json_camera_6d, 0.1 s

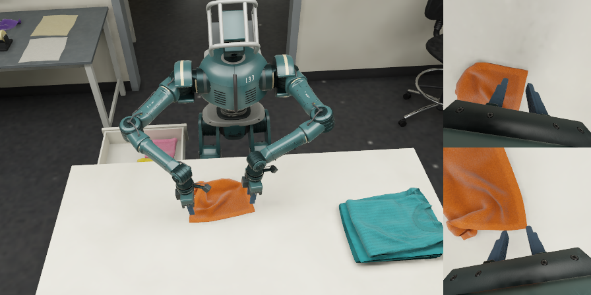R -120 241 1750, 12 69 72, 6 72 -70, 37. L 120 200 1776, -5 71 70, 17 69 -70, 38. Base. Camera 2281, -4 -70 -71
{"right": {"position": [-0.120, 0.241, 1.750], "rotation": [0.991, -0.129, -0.045, 0.061, 0.715, -0.696], "gripper": 0.037}, "left": {"position": [0.120, 0.200, 1.776], "rotation": [0.985, -0.081, 0.154, 0.166, 0.694, -0.700], "gripper": 0.038}, "base": [0.000, 0.000, 0.000]}

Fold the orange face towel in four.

{"right": {"position": [-0.120, 0.247, 1.756], "rotation": [0.991, -0.117, -0.058, 0.044, 0.716, -0.696], "gripper": 0.037}, "left": {"position": [0.119, 0.205, 1.781], "rotation": [0.983, -0.088, 0.159, 0.175, 0.699, -0.693], "gripper": 0.038}, "base": [0.000, 0.000, 0.000]}
